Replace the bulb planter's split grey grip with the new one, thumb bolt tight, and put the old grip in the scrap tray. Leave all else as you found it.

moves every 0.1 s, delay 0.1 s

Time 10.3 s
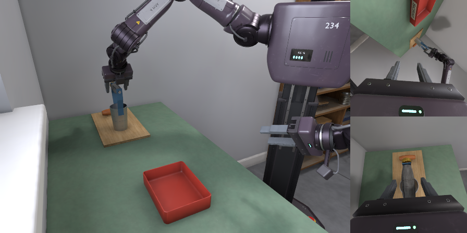C523 R437573485475581553590499544066e508474481 L564578391432532566440424475046e684521360

R502499500500500500460
R501498500500500500460
hold
R502499501500500501460
R502499501500500501460
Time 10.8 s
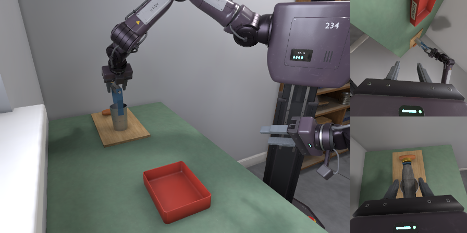C523 R437573485475581553590499544039e508474480 L564578391432532566440424475046e684521360

R502499501500500500466
hold
hold
hold
R502496501 L500498501
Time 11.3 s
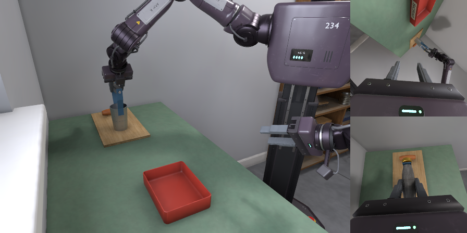C523 R437573485474581553590499544032e508474480 L564578391432532566440424475046e684521360

R502493501 L499498501499500501500
R502489500500499500500 L498497501499501502500
R503485499500497501500 L498496501500502503500
R505485498500495501500 L498496500499501503500e493498499
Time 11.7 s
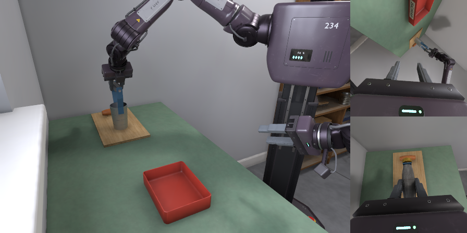C523 R437570485474581552589499546032e509472482 L563577391432531567441423476046e682522360

R506486497500493500500 L498496501499501503500e492497499
R507491494500490500500 L496495501499502503500e490497499
R509496493501486501500 L495496501499502503500e490497499
R512498491501482500500 L495496501499502504500e490499499
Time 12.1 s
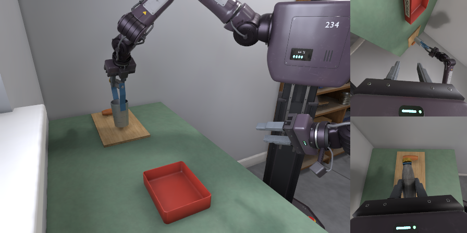C523 R440567482465581548580499560032e513467486 L560576391432529568444420479046e679520359

R515497488500479500500e509493523 L494495501499502504500e489499499
R517496487499476500500e509494530 L494494502498503505500e487498499
R519498487500474500500e509498535 L493494503498503505500e487499500
R520498484500472500500e510504539 L492494502498503505500e486500500
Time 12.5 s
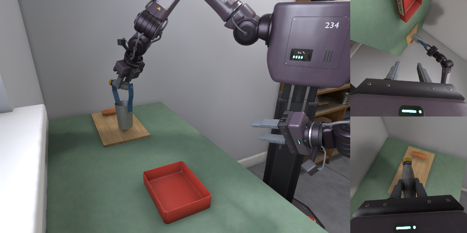C523 R447567476450581532553499585032e518463499 L557574392433526570449416483046e675519359

R522498482500470500500e514502536 L492495502498503506500e486500500
R523497482500470500500e516502534 L492495503499503506500e485500500
R524497482500470500500e517501532 L493495502499503506500e486501501
R524498482500470500500e518505532 L493496503498503506500e486502501
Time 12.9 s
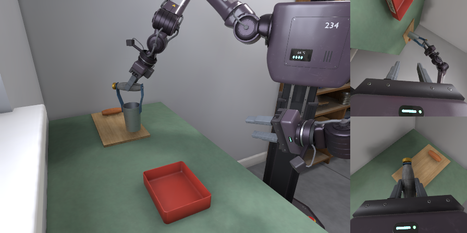C523 R456567468442581506509499600032e526464515 L553572392435522573456411487046e669518359

R525497482500470500500e519506530 L493496504498503507500e486502501
R527498482499470500500e519509530 L493496504499502507500e486503502
R527497482499470501500e518514530 L493497504499502506500e486503502
R528498481500470500500e515517528 L493499504498503506500e486505502
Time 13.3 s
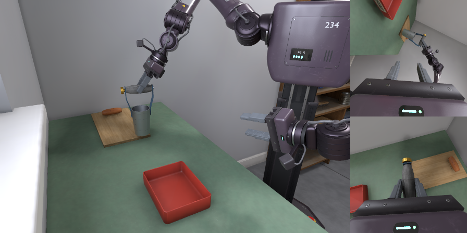C523 R467567460445581479463499593032e535468530 L549571394436517575465407491046e664519359

R529498481500470500500e513520525 L493498504498503506500e486505503
R530498480500470501500e512514518 L493499504499502506500e487505503
R530497480500470501500 L494499505499502507500e487505502
R531497481500470500500 L495499506499502507500e486506504
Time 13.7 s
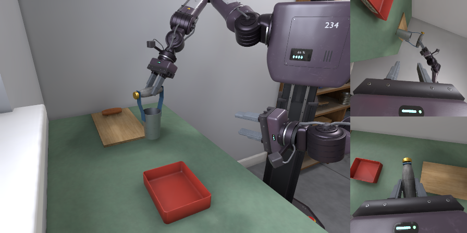C523 R480567451460581457425498567032e541473538 L545570396438513577474404495046e658521361

R532498481499470500500 L495500505498502506500
R534498481499470500500 L495501506498502506500
R534497481500470500500 L494500507499502507500
R534498481500470500500 L495501507499502506500
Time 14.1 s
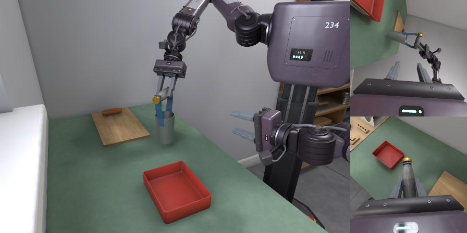C523 R494567442484581444403499526032e541473538 L542571398439509579483401498046e653524362

R534498481499470500500 L496502506499502506500
R534498481499471500500 L496502506499502506500
R534498482500472500500 L497502507499502506500
R532498483500475500500 L498501506499501505500
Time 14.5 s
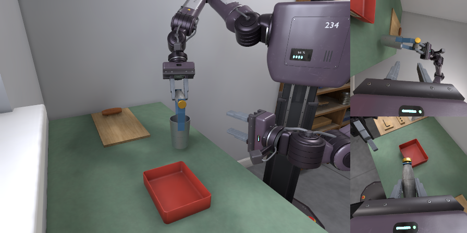C523 R508567433511581443402499480032e534474534 L539572401441505581492400500046e649527364

R529498485499478500500 L498502506499501504500
R525499488499481500500 L498501505499501504500
R521502491500484500500 L499501505499501504500
R516505493500488499500 L499502504499501504500
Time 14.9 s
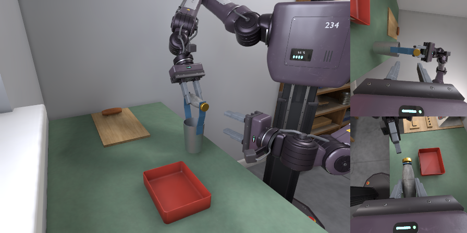C523 R519568427527581448412499452032e526476528 L538573403442502582498400502046e645529366

R512508495499492499500 L499502504499501503500
R508509497499495500500 L500501504500501503500
R505509499500497500500 L500500503
R503508500 L500500503500500502500
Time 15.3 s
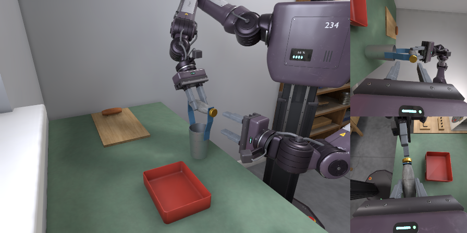C523 R523573425533581451417499444032e520479525 L537574404443500582502400502046e643531367

R501508501
R501506501499500500500 L501500502
R502503501
hold
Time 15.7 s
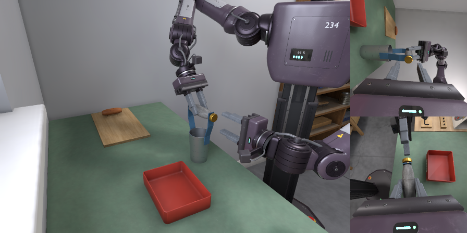C523 R523576425533580451417499444032e519480524 L537574405443500582503400502046e643532368

hold
hold
hold
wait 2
L496498509
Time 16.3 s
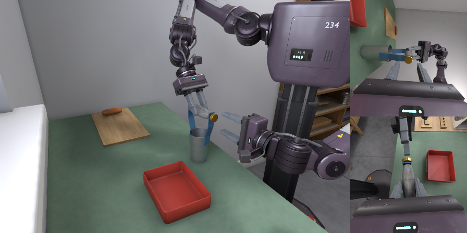C523 R523576425533581451417499444032e519480524 L537574404443500582503400502046e643532368

L491498516499501500500
L489499519
L490500518
L493500514
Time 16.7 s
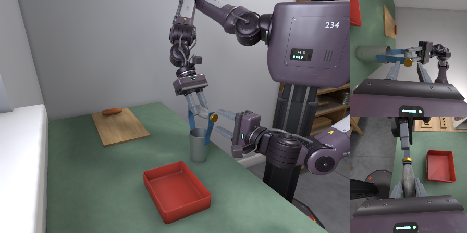C523 R523576425533581451417499444032e519480524 L532574411444501583503400503046e638532370

L495499510
L498499506
hold
hold
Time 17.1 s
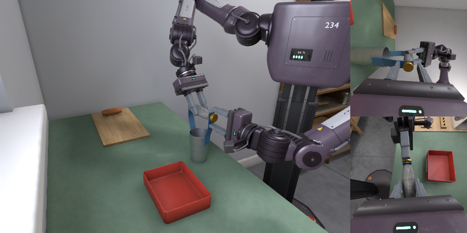C523 R523576425533581451417499444032e519480524 L530574414444501583503400503046e636532371

L502498500499500500460
L501498501499500500460
L501499501500500500460
L502499501500500500460
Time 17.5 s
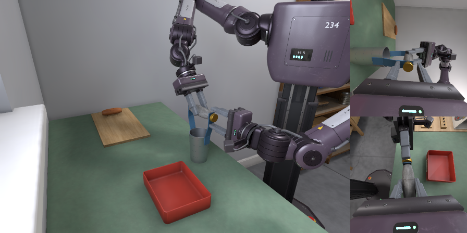C523 R523576425533581451417499444032e519480524 L530574415444501583503400504034e636531371

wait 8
L502498499
hold
hold
R501499501
